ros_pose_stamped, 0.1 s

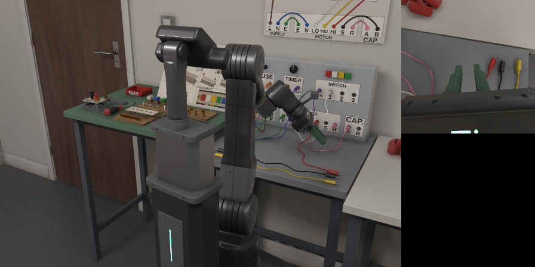R 495 -71 97, 30 -64 -71, -91 -42 0, 21. Base. Camera -795 -580 671, 71 59 -38, 63 -78 -2
pose: {position: {x: 0.4953, y: -0.0708, z: 0.0975}, orientation: {x: 0.779, y: -0.498, z: 0.320, w: 0.205}}
gripper: {position: 0.0213}
base: {forward: 0.0000, left: 0.0000, turn_left: 0.000}

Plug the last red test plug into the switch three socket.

pose: {position: {x: 0.4711, y: -0.0940, z: 0.0772}, orientation: {x: 0.738, y: -0.558, z: 0.303, w: 0.229}}
